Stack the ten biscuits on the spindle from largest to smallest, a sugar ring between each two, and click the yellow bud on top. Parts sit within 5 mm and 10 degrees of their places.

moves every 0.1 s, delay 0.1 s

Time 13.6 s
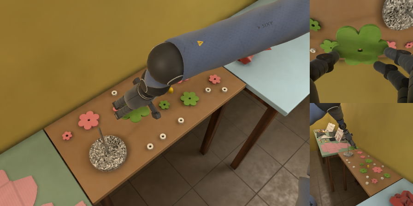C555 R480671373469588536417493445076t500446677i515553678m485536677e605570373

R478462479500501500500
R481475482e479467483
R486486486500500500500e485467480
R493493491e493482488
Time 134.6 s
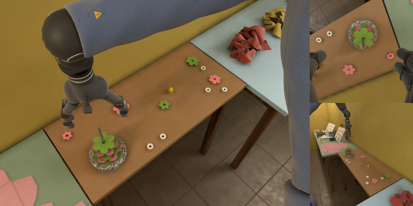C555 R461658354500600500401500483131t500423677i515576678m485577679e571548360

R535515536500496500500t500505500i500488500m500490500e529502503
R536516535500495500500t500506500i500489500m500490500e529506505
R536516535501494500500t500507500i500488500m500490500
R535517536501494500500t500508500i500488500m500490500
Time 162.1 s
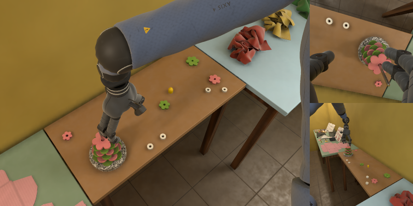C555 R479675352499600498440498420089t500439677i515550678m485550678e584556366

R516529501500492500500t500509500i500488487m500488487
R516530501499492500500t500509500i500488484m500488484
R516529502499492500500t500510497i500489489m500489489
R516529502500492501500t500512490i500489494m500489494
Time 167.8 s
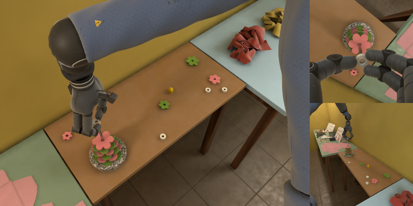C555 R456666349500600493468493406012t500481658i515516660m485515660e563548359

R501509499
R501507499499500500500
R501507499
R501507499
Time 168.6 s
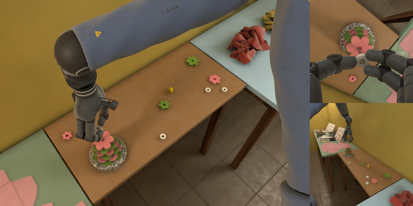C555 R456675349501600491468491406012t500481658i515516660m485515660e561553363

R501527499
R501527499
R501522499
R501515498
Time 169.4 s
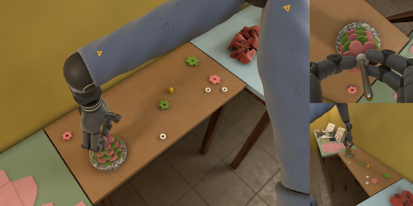C555 R456691349501600491468491406012t500481658i515516660m485515660e557560367

Rt500506498
Rt500504499i500494497m500495498
R501499499t500501499i500498499m500498499
R501500499t500499500i500501500m500501500
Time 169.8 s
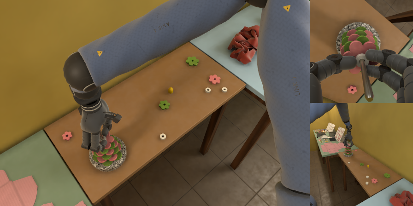C555 R456691349501600491468491406012t500481658i515516660m485515660e557560367

Rt500498500i500502500m500503500
Rt500496500i500504500m500504500
Rt500495500i500505500m500505500
R501496499t500492501i500508500m500508500
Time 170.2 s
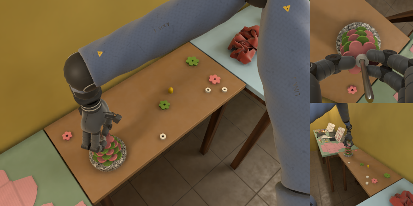C555 R456692349501600491468492406019t500477658i515519661m485518660e557560367

R501487499t500492501
R500476499t500496501
R500463498t500501500i500501500
R500453498
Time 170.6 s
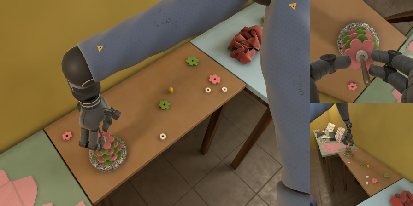C555 R456682349500600491468491406031t500471659i515525661m485525660e560556365

R501450499
R500452499
R500463499
R500475499
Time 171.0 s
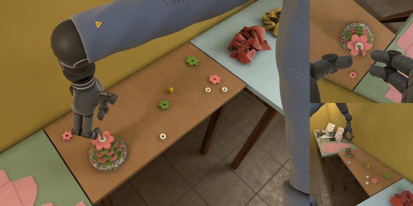C555 R456663349500600491468491406029t500473659i515525661m485525660e564547359

R501487499
hold
hold
hold
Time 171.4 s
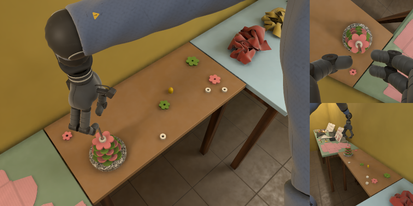C555 R456660349501600491468491406029t500473659i515525661m485525660e564546358

hold
Rt500498503i500502502m500503503
Rt500484513i500516512m500516512
Rt500462520i500540519m500540519
Rt500446516i500551516m500551516
Rt500455507i500545507m500545507
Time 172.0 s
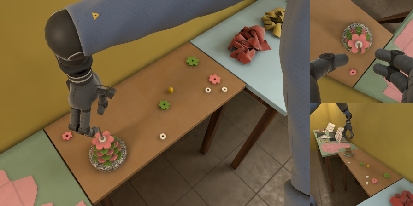C555 R456660349501600491468491406078t500450676i515550677m485550676e564546358

Ri500526500
Rt500486497i500516498m500516498
Rm500508498
hold
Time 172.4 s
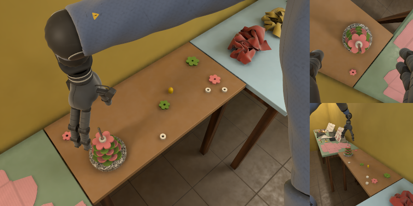C555 R456660349501600491468491406152t500412678i515588679m485588679e564546358

Rt500498499
R501493499t500508500i500492500m500492500
R501483499t500512500i500488500m500488500
R506478507500501500500t500511500m500488500
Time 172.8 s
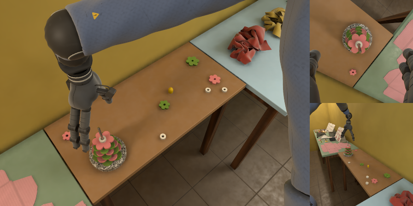C555 R456659349501600491468491406151t500413677i515586679m485586679e565544357

R516480519t500509499i500491499m500489499
R525491531501502500500t500506499i500490499m500489499
R530505538501504500500t500506500i500490500m500489500e523508509
R531515541501506499500t500506500i500489500m500488500
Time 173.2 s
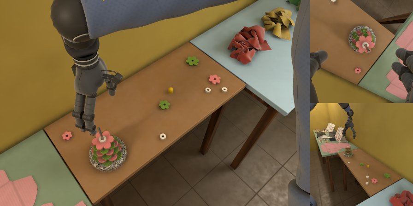C555 R464653359500600491465492407124t500425677i515572678m485570678e575545358

R531517540502506499500t500507500i500488500m500487500
R531518540502507499500t500508500i500489500m500488500
R531517539502507499500t500508500i500489500m500488500
R532517540502507499500t500508500i500488500m500487500
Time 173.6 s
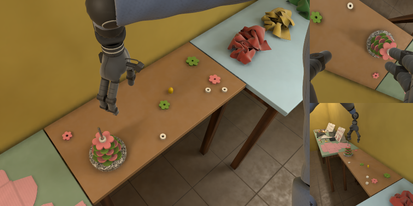C555 R477662377500600491456492410103t500433677i515559678m485556678e586552363

R532518540502507499500t500508500i500488500m500488500
R531518540503507500500t500509500i500488500m500495500
R531518540503507499500t500510500i500495500m500495500
R532517540502507499500t500510500i500495500m500496500
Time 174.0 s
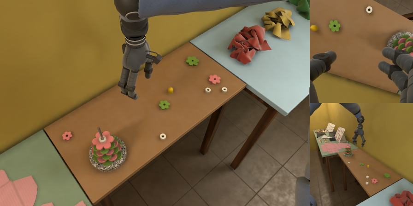C555 R490670395499600493447494415081t500443677i515546678m485545678e595558367

R532518541502507499500t500511500i500496500e512512506
R531518540502507499500t500501500i500498500m500499500e510511505
R531517541503507499500t500504499i500494499m500495499e508511505
R532518541503507500500t500505500i500499500m500499500e508512506
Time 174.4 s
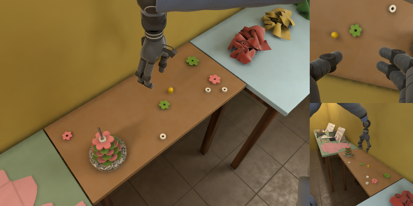C555 R504679413500600494439495421068t500452677i515543678m485542678e601563369

R531517539502507500500i500497500m500497500
R531518540502507499500t500502500i500501500m500502500
R531518540502507499500t500501500m500501500
R531518540503507500500
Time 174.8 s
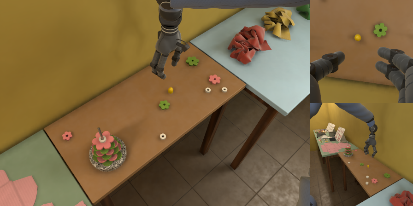C555 R517688431500600496431497428062t500456677i515540678m485540678e604568371

R531517541503506500500t500501500
R531516540502506499500
R531517540502507499500
R531518540503507500500
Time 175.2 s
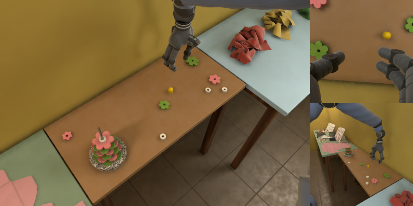C555 R530696449500600497424498435062t500457677i515541678m485541678e605574374

R531518540502506500500
R529520538502504499500
R526525534502502499500
R519526524502501500500
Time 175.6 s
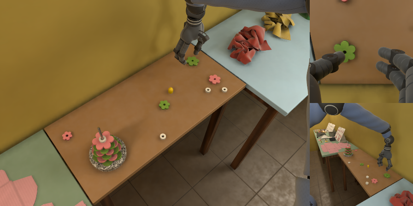C555 R543705466500600499419499441062t500457677i515541678m485541678e602582379

R511522513
R505513504
R501504500
hold
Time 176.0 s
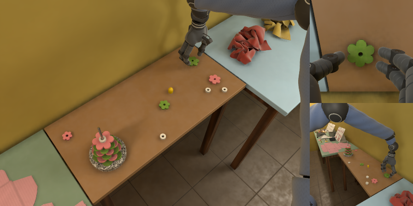C555 R547714472500600500419500441062t500457677i515541678m485541678e602587380

hold
hold
R500504499t500508500i500492500m500492500
R500507499t500512500i500488500m500489500
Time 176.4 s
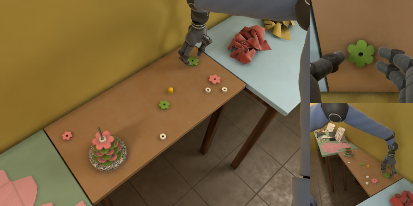C555 R547714472500600500419500441061t500457677i515541678m485541678e602587381

R500505499t500512500i500488500m500489500
Rt500512500i500488500m500489500
Ri500500501m500501500
Rt500505498i500496499m500497499
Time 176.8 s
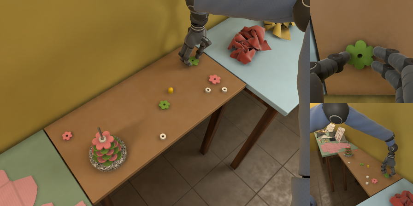C555 R547716472500600500419500441036t500470677i515529678m485529678e602588381

Rt500506498i500495498m500496499
Rt500505498i500493498m500494499
Rt500506498m500494499
R501498498t500508498i500493499m500494499
Rm500493499
R500496498t500509497i500492498
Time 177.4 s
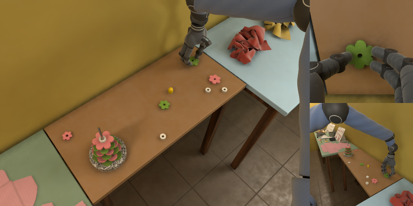C555 R547716472500600500419500441035t500471676i515528678m485529678e602588381

R499488496t500510497m500492498
R496479492
R488472481t500511496i500491497m500491497
R480471470500499500500
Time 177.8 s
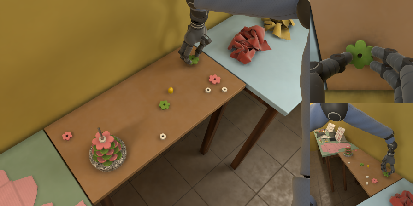C555 R544710468500600501419500441035t500471676i515528678m485528678e604583379

R474473462500497500500
R472478459499495500500
R471481459499494500500
R471481459499494500500e495489496
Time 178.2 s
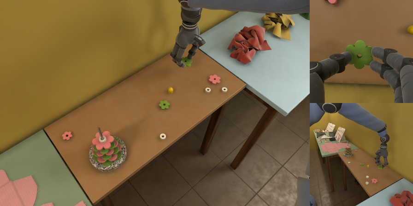C555 R532700452500600501423501436035t500471676i515528678m485528678e606575375

R470480457499494500500e495489496
R471480457499494500500e494491497
R471481458499493501500e494493497
R471481458499493501500
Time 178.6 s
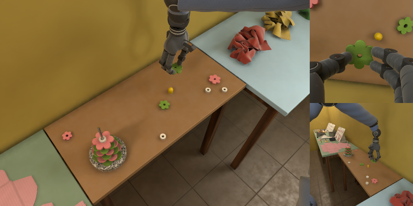C555 R519692434500600501429501429035t500471676i515528678m485528678e605569372

R471481458499493500500
R470480458499494500500
R470480457498494500500
R471480457498493500500
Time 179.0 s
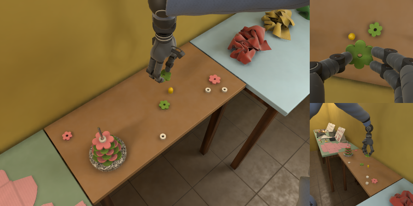C555 R506684416501600501436501423035t500471676i515528678m485528678e602565370

R471481458499493501500
R471481459499494501500
R471481459499494500500
R470481458499493500500e478489496
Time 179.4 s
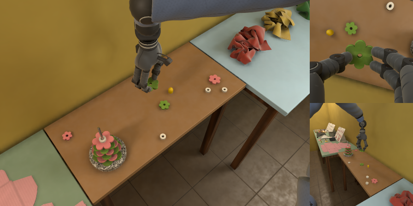C555 R493676398501600501444501417035t500471676i515528678m485528678e595561368

R471481458499493500500e478487494
R471480458499493501500
R471480458499494501500
R471480459499494501500
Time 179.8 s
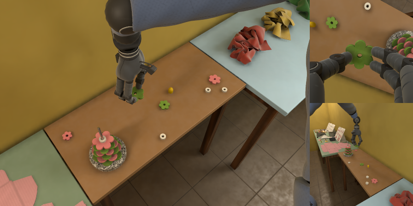C555 R480668380500600501453501412035t500471676i515528678m485528678e586554365

R471481458499493500500
R471481458499493500500
R470481458499495501500
R470482458499496501500
